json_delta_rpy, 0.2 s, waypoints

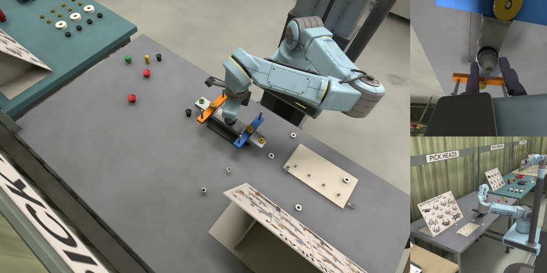R 504 -10 96, 0 -1 -100, 94 35 0, 34. Base. Camera 951 228 775, -40 -31 -86, -63 78 1

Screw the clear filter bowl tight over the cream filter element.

{"arm": {"position": {"x": 0.7, "y": 2.7, "z": 0.0}, "rotation": {"roll": 0.0, "pitch": 0.0, "yaw": -11.5}, "grip": 0.00}}
